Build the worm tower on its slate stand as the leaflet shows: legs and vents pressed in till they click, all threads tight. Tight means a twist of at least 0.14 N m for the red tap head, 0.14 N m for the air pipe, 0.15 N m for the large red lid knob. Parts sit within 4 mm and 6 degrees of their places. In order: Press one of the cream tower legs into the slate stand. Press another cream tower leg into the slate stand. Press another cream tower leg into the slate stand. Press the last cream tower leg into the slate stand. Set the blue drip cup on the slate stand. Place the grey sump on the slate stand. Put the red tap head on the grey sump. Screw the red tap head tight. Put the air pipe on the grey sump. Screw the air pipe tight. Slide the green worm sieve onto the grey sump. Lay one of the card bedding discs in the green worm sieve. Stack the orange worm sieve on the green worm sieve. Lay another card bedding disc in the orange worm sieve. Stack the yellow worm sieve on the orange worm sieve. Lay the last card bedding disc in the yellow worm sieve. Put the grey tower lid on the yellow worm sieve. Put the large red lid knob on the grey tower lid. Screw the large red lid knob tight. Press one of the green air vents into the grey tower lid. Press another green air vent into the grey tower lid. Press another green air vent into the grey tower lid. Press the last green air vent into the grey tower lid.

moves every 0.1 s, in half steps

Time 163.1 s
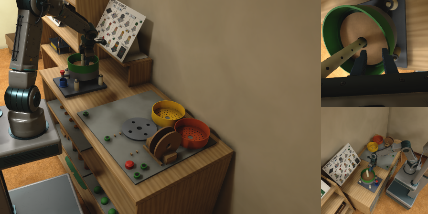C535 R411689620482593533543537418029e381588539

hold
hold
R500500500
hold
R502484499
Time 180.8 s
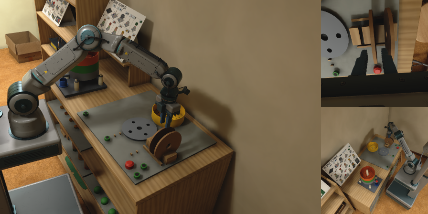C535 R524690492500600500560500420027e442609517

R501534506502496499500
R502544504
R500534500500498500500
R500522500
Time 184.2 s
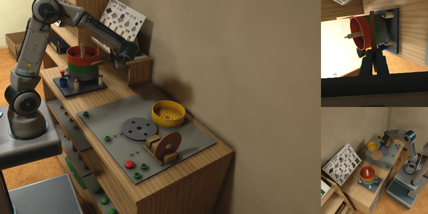C535 R450658576456553572528585455007e402583514

R418468593530504518500
R418468591528504518500
R420470590530504518500
R418472591530504518500
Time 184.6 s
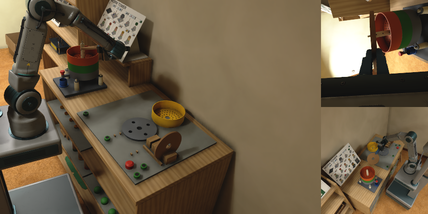C535 R434651594452532582516595472007e397582515

R420480590530504518500
R419490588529504516500
R424514586529504516500
R431536576524504516500
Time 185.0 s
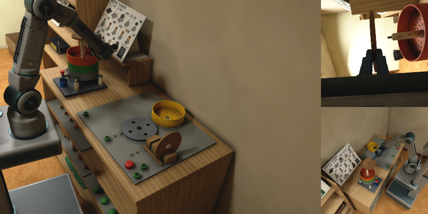C535 R418649612452510587505600492007e396583521

R454554553517504510500
R475558527509502505500
R492540508
hold
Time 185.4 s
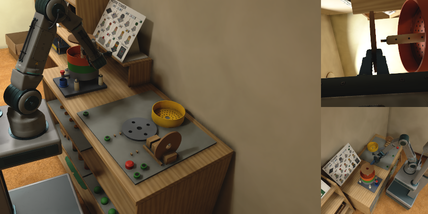C535 R411660620453500588500600500007e401588531

hold
hold
hold
R501512502497500497500
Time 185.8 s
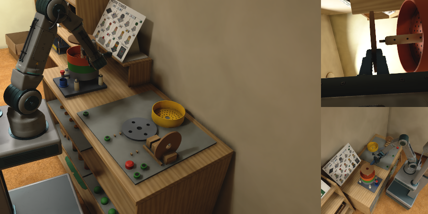C535 R411660620453501588500600499007e402589531

R500526504490500493500e493504510
R498540505480500489500
R498544505471500484500
R499546503466500482500
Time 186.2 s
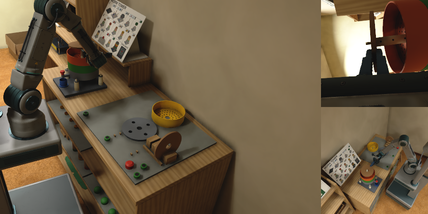C535 R411668621454518587508598484007e400589532

R499548503466500482510
R496544506465500480504
R496536506465500480511
R497522503465500480500
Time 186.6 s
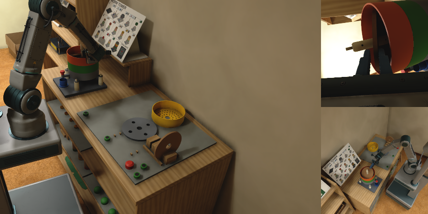C535 R410676622457544579521590461022e395587531

R500514500465500480511
R499508498465500480500
R499508498465502480500
R502508499465502480500
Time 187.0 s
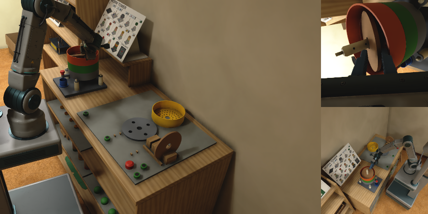C535 R410678622465567566532574441026e390585528

R502508499466500482500
R502508499466500482500
R500510500465500480503
R501510497465500480500
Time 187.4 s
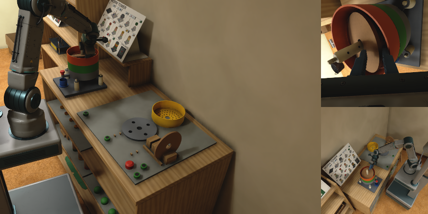C535 R410680622475584547540553426029e386585529

R502508495469500483500
R504500494475500487500
R504492494483502492500
R502484495
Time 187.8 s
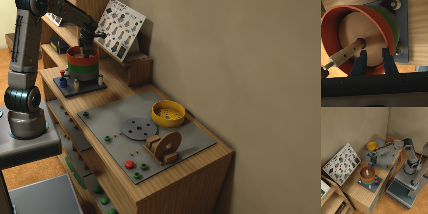C535 R411679621482593533543538418029e382586533

R501478497497500499500
R501482497
hold
hold
hold
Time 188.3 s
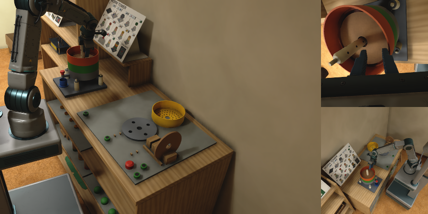C535 R411677620482593533543537418029e382585532

R504472498
R514448492499500498500
R546458471497504497500
R579496450494506496500e510498493
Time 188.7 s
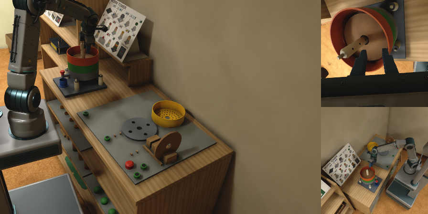C535 R413670619483593533544537418029e382584529

R600524440492506497500
R600532439492506497497
R601536436492506497500
R601538436491506495500
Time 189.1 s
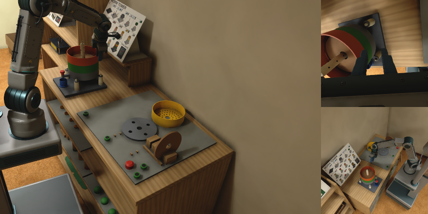C535 R435675606487595528540531414026e387585530

R600536439491508495500
R598536439491508495500
R600536439492506497500
R602536438492506497500e544524526
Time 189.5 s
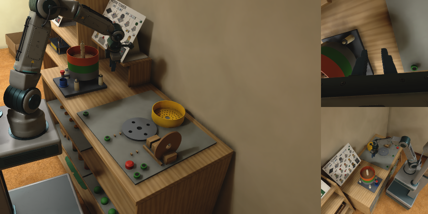C535 R455683593490597523537525410026e395588534

R602536438492506497500e547526527
R598536439491506495500
R600536439491508495500
R599536437492508497497
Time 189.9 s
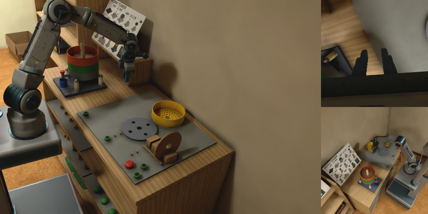C535 R475690580494598518533519408026e406594539

R599536437492506497500
R599536437492506497500
R600536439491506495500
R600536439492508497500
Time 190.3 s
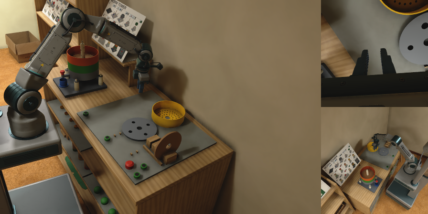C535 R493697569495599513530514406023e420602541

R597536438492508497500e569556507
R599536437492506497500
R598536439491506495500
R600536439492506497500
